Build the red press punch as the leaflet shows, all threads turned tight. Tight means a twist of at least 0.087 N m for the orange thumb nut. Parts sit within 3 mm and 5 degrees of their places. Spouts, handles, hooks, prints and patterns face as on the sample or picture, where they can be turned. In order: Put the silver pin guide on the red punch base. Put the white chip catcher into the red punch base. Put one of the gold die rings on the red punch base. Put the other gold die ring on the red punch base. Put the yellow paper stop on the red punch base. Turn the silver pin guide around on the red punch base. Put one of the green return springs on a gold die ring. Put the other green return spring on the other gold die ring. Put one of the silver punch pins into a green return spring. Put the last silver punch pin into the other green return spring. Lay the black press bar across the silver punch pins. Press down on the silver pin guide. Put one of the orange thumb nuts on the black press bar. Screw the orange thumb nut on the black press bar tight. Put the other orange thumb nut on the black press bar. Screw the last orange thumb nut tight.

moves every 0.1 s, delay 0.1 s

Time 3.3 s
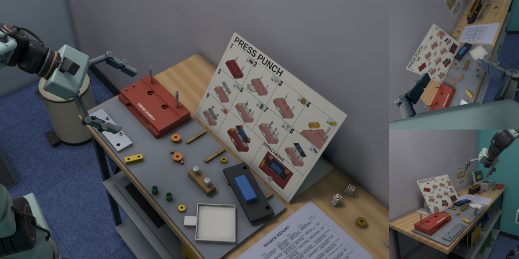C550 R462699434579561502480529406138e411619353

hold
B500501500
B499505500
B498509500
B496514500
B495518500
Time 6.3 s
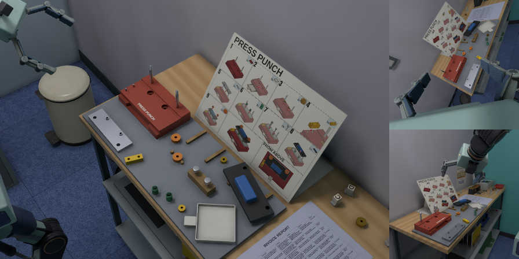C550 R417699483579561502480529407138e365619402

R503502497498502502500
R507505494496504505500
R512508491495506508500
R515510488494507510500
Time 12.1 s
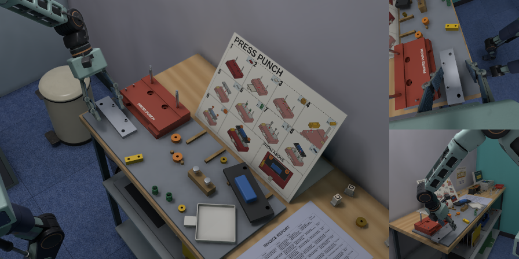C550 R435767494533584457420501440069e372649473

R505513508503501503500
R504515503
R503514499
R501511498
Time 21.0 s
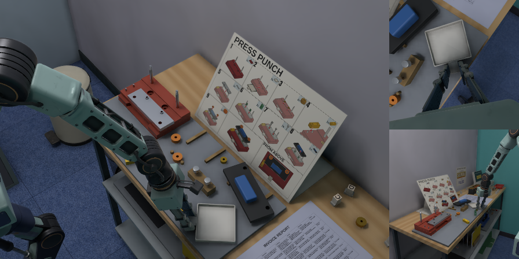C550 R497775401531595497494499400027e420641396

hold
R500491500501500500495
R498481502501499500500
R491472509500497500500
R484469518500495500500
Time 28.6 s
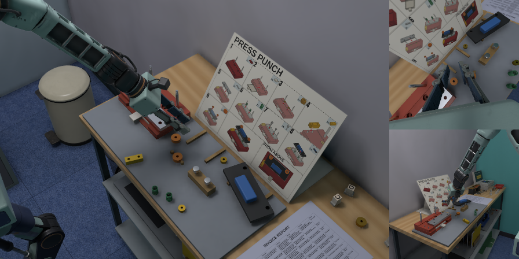C550 R498755464566575497495500400030e401637445

R543515477498516490500
R535520482498512492500
R524522488499508495500
R514519494499503497500
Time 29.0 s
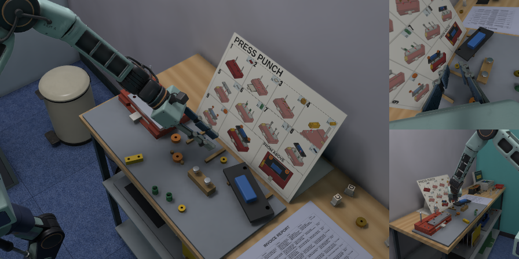C550 R515762455573565480473501404030e411649453

R507512498
R503507500
R501503500500500500500
hold
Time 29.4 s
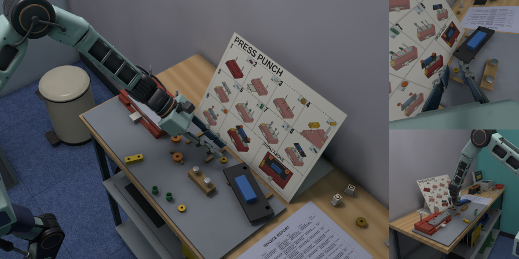C550 R517767454574564479472500404030e414653455

hold
hold
hold
R503507499
R506513498
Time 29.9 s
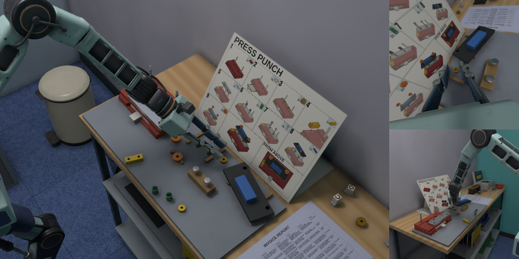C550 R518768454574564479472500404030e414654455

R507516498
R506514498
R504510499
R503507500
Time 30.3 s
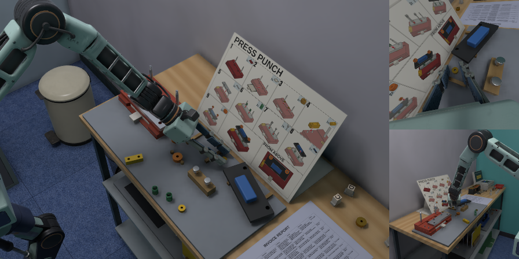C550 R521774453574564479472500404030e418659456

hold
R500501500
hold
R500500500500500500485
hold
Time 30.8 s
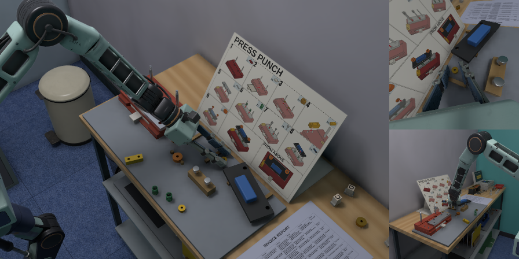C550 R521775453574564479472500404030e418659457

hold
hold
hold
R500500500500500500495
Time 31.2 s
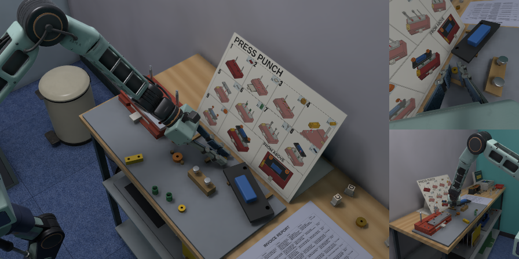C550 R521775453574564479472500404019e418659457

hold
hold
R500491500
R499481500
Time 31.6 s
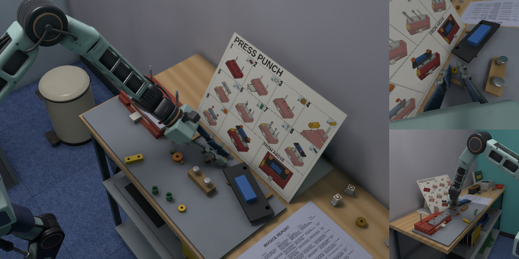C550 R521773453574564479472500404019e418658456

R497469503500499500500
R495460507500497500500
R488457513500494501500
R481458520500491500500
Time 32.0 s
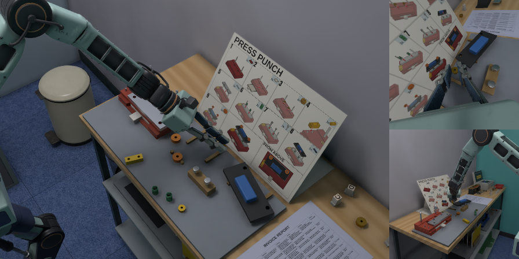C550 R518757456574564483477500403019e410647451

R474464528500488500500
R469473534499486500500
R465481537499484500500
R463488539500482500500
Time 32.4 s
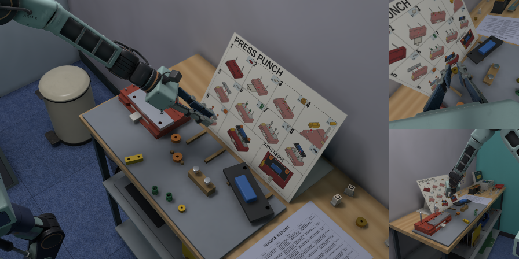C550 R505744470577564498498500400019e397635445

R464494539501482500500
R463497540501482501500
R462500541500481501500
R463503540500482500500
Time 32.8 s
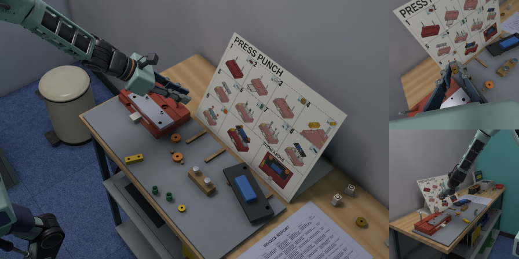C550 R488743488574564520526500403019e391630440

R464506540500482500500
R463510539500482500500
R463516538500482501500
R466523535501483501500
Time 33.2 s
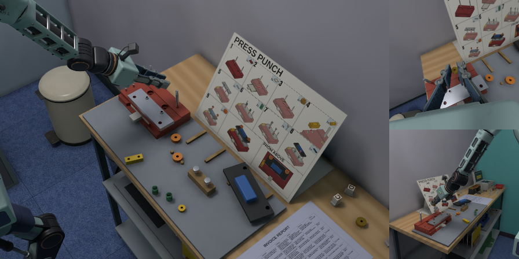C550 R472747505567564538550499414019e392631440

R474530527501487500500
R482534519501491500500
R490531511
R497523504500498501500
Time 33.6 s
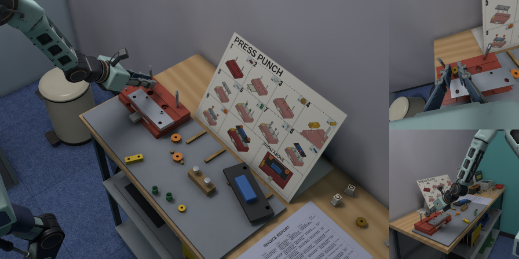C550 R463761514561564548562500421019e402638446

R500513500
R500507499500500500500
hold
R500501500
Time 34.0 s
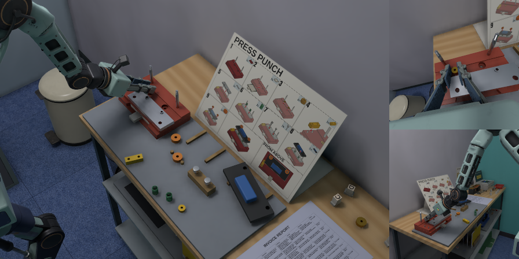C550 R463765514560564548562500422019e404640447

hold
hold
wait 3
R501502500
R502505499
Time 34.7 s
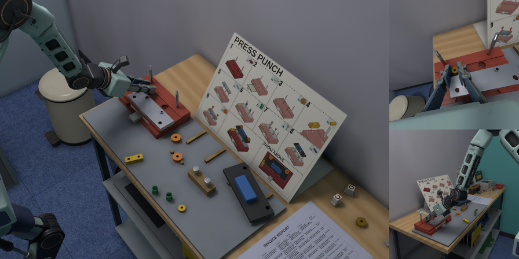C550 R463765514560564548562500422019e405641447

R502506499
R501505500
Re498502505
R499501500
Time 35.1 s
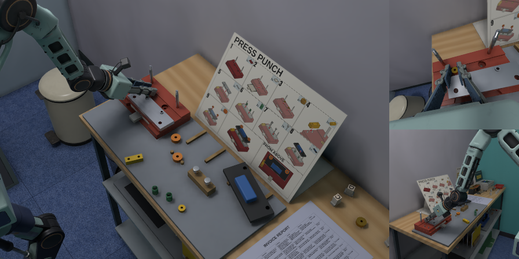C550 R464767514560564548562500422019e406642449

hold
hold
R500500500499500500510
R500500500499500500509
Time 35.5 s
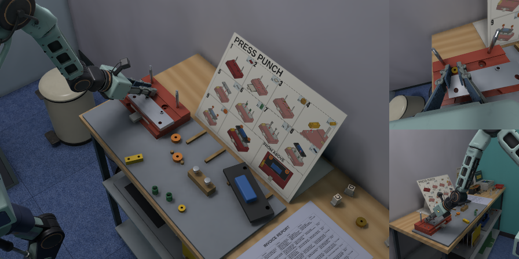C550 R464767514560564548562500422021e405642449

hold
hold
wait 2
R499493497
R497486491500501500508
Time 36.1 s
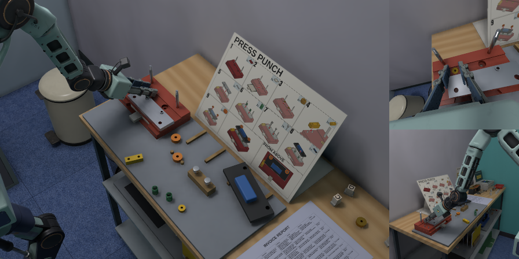C550 R464767514560565547562500422028e404641449

R499482478500505500500
R503483466500510500500
R507487456500513501500
R509491451499514501500
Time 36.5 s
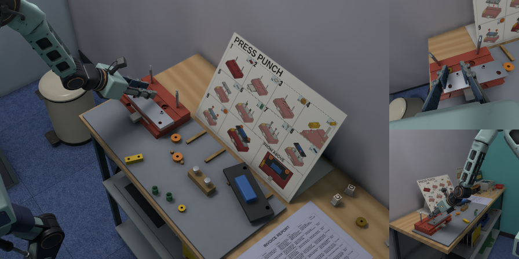C550 R464760503564564541554500416036e398634442

R511494447499516501500
R512497448499516501500
R513498448499516501500
R514499448499517501500
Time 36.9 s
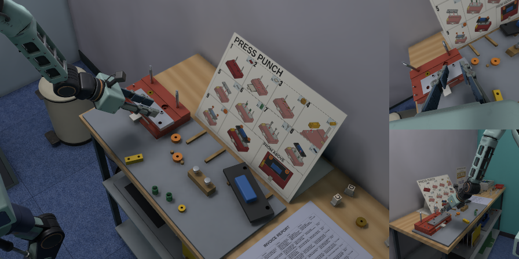C550 R469757480571566525533500406036e395630436

R513500449499516501500
R513500448499516502500
R514500448500517502500
R513502448500516501500
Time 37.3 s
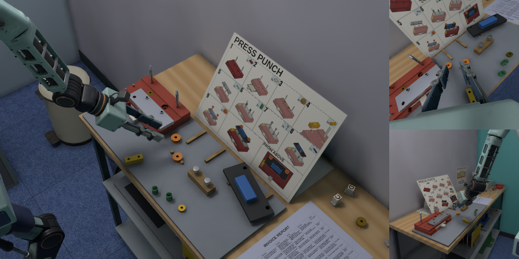C550 R475757457573568507509500400036e395629431

R513503449499516501500
R514503448499516501500
R514505449500516501500
R515507449500516501500
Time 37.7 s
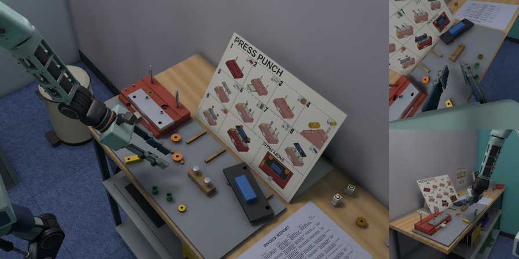C550 R481758434571569489485500401036e399629428

R515510455500514501500e515508501
R513512462500511501500
R510514474500508501500
R507514486500504500500
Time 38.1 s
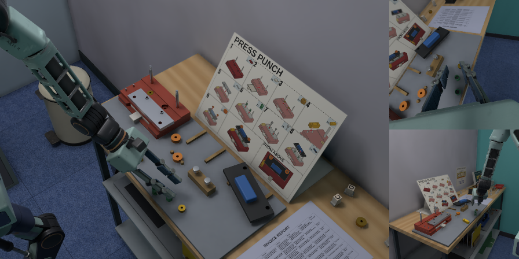C550 R487763415567571477467500406036e406633428

R505510495
R502506499
hold
hold
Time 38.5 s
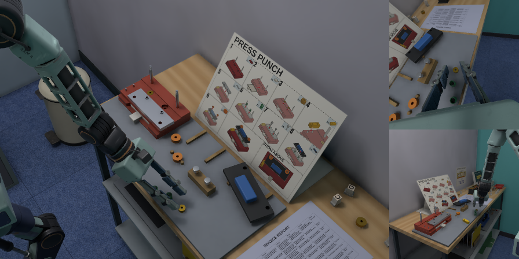C550 R489767413566571475465500406036e410636428

R500500500
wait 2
R503506499
R505513498
R506516498
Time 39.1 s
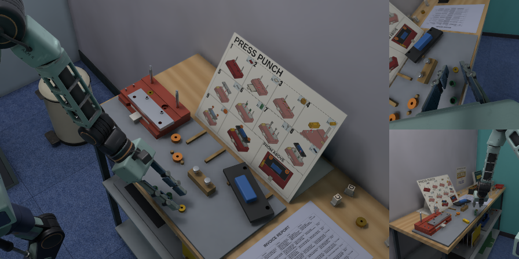C550 R489769413567570475465500406036e413638428

R505515498
R504511499
R503507499
hold
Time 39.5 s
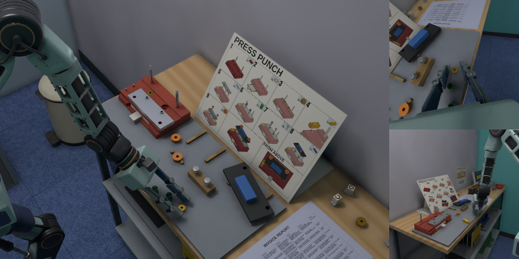C550 R492774412566570475465500406036e418642429

hold
hold
R499500500500500500479
hold
hold
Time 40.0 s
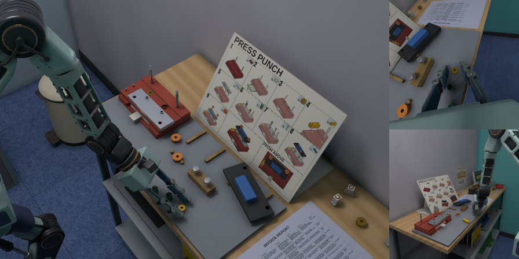C550 R491775412567570475465500406031e418642428

hold
hold
hold
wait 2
R500492502
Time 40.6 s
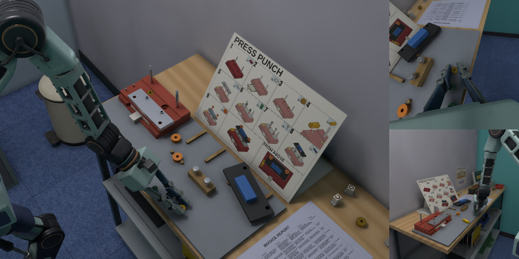C550 R491775412567570475465500406018e418642428

R500484506500498500500
R497478518500494500500
R495476530500490500500
R493479541500486500500
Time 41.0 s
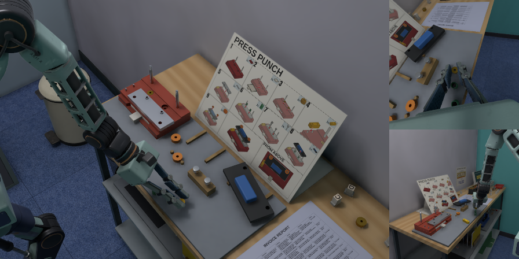C550 R491767417568570479471500404018e410636428

R492481548500483500500
R492485551500482500500
R492487552500482500500
R492489552500482500500
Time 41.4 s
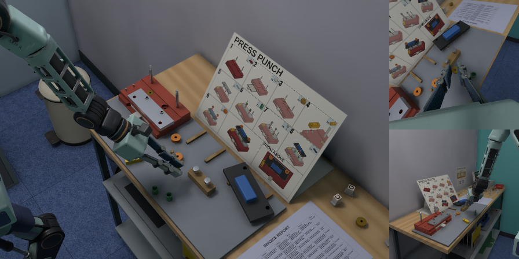C550 R487760438571570497495500400018e401631428

R491490552500482500500
R491491553500482500500
R491492553500482500500
R491493554501481500500
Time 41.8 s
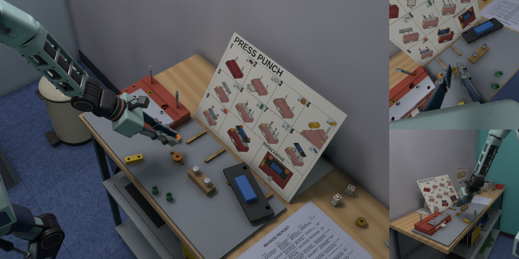C550 R483755461569570515522499402018e398629429

R491496553501481500500
R491500553500481500500e514505495
R491504551500482500500e523509492
R493510545501484500500e530514493
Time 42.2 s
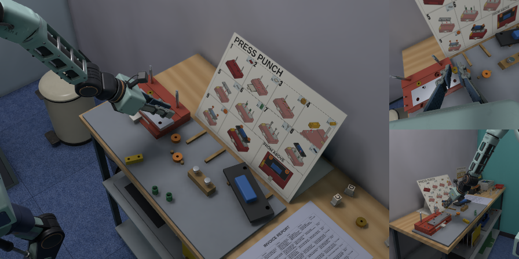C550 R479754485563570534548499413018e403632428

R494517537501487500500e533518494
R496520523501492500500e531519494
R498519510501496500500e526517493
R500512502e518512493
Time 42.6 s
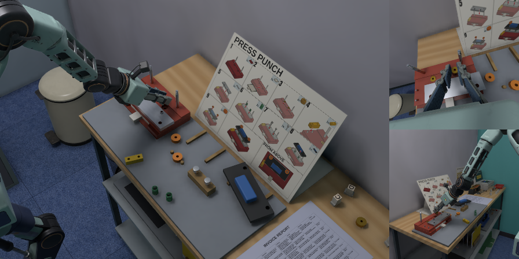C550 R477762498556570543562499421018e415639427

R500507500e511507494
R500503499
hold
hold
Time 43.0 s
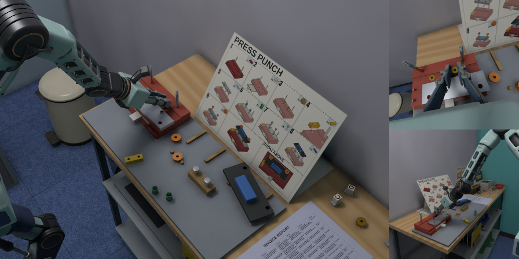C550 R477764498556570544562499422018e418641425

hold
R500500500
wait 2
R500503500
R500506500e507505497
R500507500e510507495
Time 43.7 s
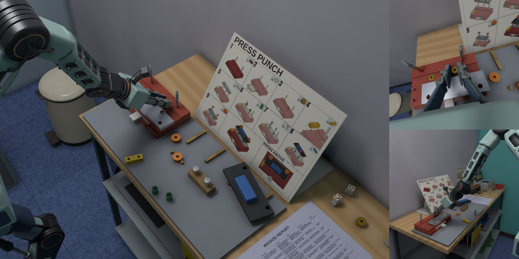C550 R477766499556570544562499422018e420642425

R500506499e508506495
Re505503497
hold
hold
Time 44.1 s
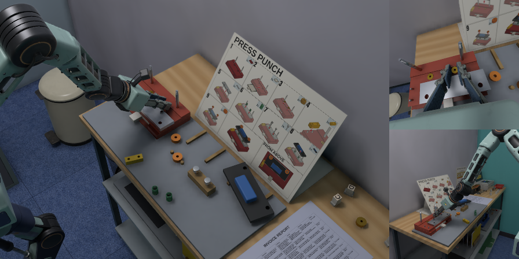C550 R477767498556570544562499422018e422644424

hold
hold
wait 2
R500500500500500500510
hold
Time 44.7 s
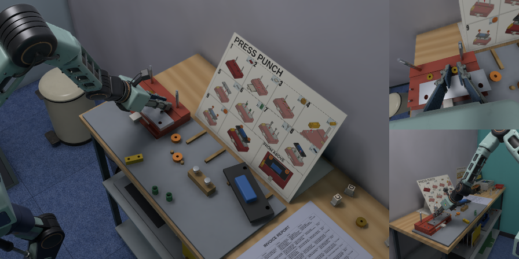C550 R477767498556570544562499422019e422644424

hold
R500500500
hold
hold
R498493497500501500500
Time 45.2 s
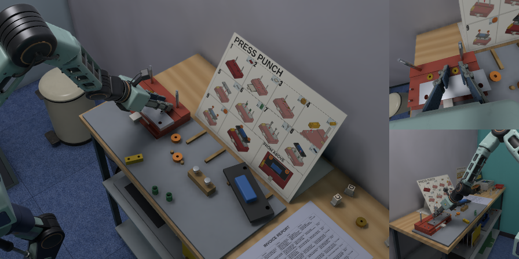C550 R477767498556570544562499422028e421644424

R495485494500504500540
R491482488500512500500
R488485483500520500500
R489490480500525500500
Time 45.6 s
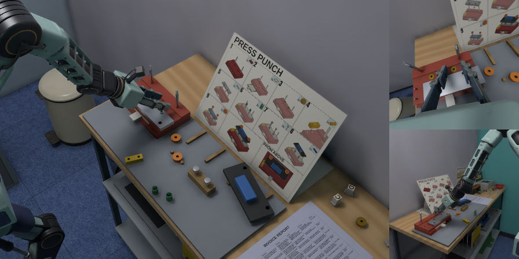C550 R473760493562570535548500412054e412637427

R490495479499527500500
R491498480499528500500
R491500481499528500500
R491501480499528500500
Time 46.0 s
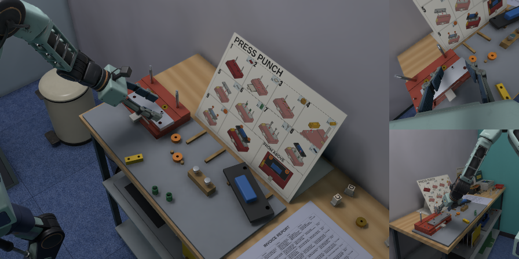C550 R469759485571570507509500400068e405635435

R491502481500527500500
R491503482500527500500
R491503481499527500500e509512514
R491503482499527500500
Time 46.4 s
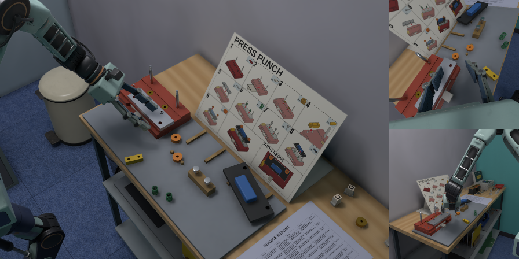C550 R465760477568570478469501405068e407639442

R491504481500527500500
R490504482500527500500
R491503483500527500500
R491504482500527500500
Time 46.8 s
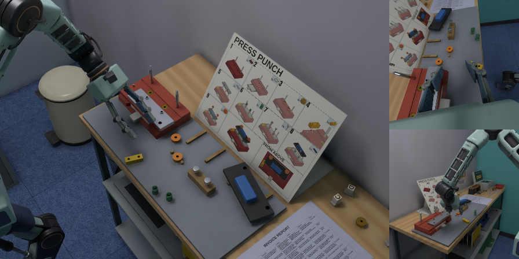C550 R461761469553571453434501425068e411644447

R491505481500527500500
R491505482500526500500
R492505483500526500500
R493507484500521501500
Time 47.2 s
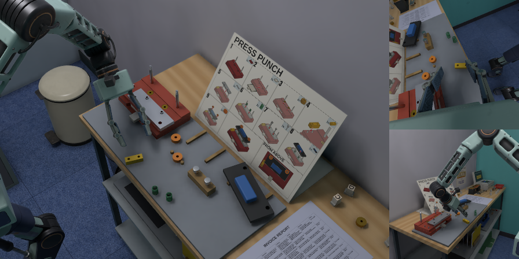C550 R457763461531571436409501458068e416650449

R495508488500515501500e512511498
R497507493500508500500e509508498
R500505497500503500500
R500502499
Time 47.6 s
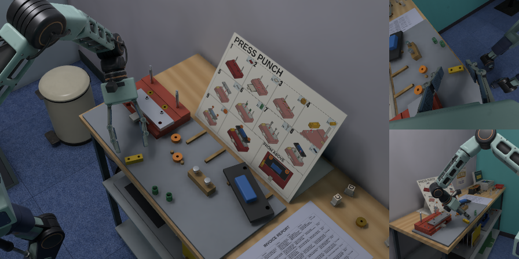C550 R455766457520571433404500472068e419653448

hold
hold
R500500500
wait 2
R501507498
R501513495500500499500
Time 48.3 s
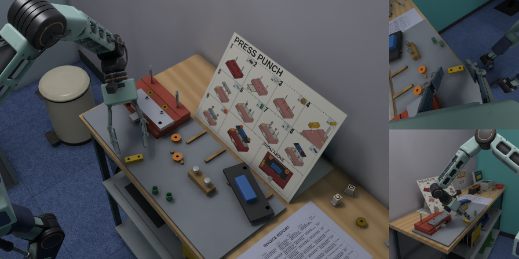C550 R455767457520571433404500471068e420654448

R502516494
R502515495
R501511496
R500507498
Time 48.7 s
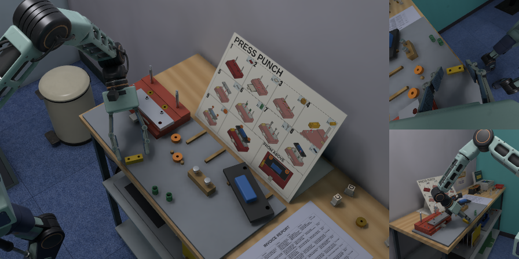C550 R456773455521571432404501471068e422657449

R500503499
hold
R500500500500500500480
hold
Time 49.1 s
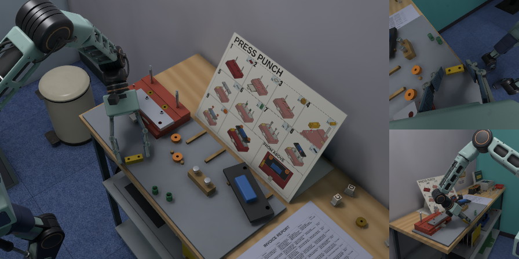C550 R456775454521571433404501471068e422657450

hold
hold
hold
hold
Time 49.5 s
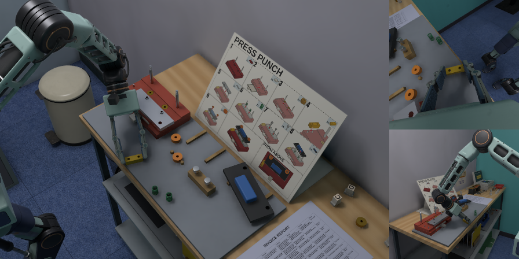C550 R456775454521571433404501471051e422657450

R500500500500500500495
hold
hold
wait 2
R500492503500504500500
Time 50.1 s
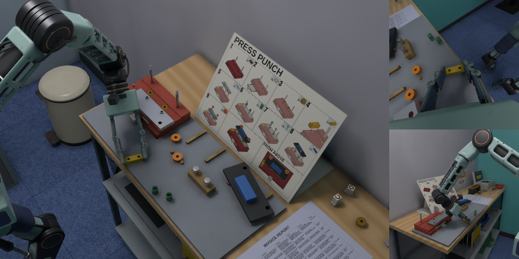C550 R456775454521571433404501471051e422657450

R499485508500510500500
R498484514500518500500
R498487518500524500500
R497489522500528500500
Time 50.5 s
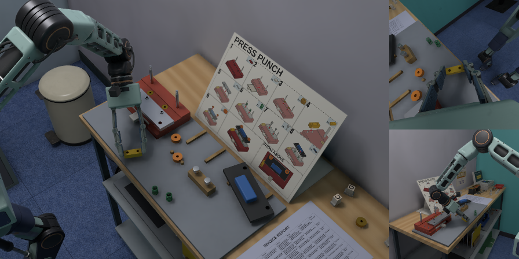C550 R455769459507571430400501491051e423660451

R496491522500528500500
R497493521499527500500
R497494521500528500500
R497494522500528500500
